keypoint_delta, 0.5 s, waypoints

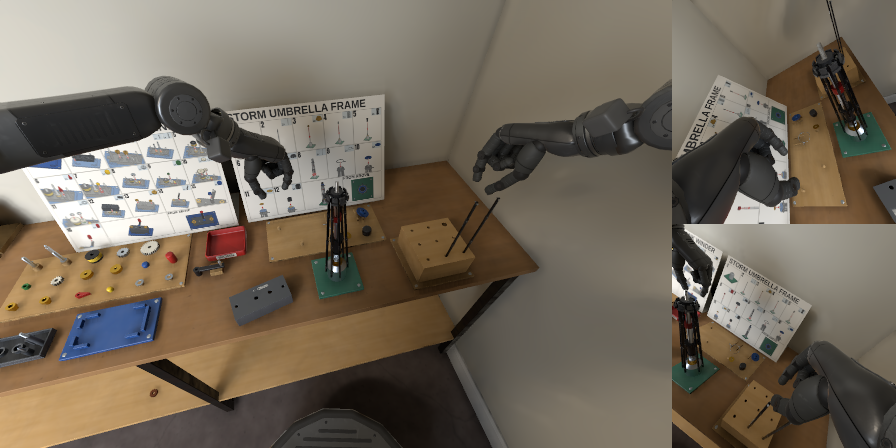R 257 300 368, -27 96 2, -39 -13 91, 6, tips 15 31 124, 15 62 125, 6 44 74, -10 40 66, -21 39 59. L -130 369 429, 0 100 0, -83 0 -55, 20, tips 15 -22 124, 15 -71 125, 6 -44 75, -10 -41 66, -21 -39 59. Base. Head 1 44. Camera 592, 0 74 67, 100 0 0

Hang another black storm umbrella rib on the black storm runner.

R554519505484495497496498501t500499500i500501500m500500500r500500500l500500500 L500500500504500502496500497t500501500i500500500m500501500r500500500l500500500 B500500500 E499500
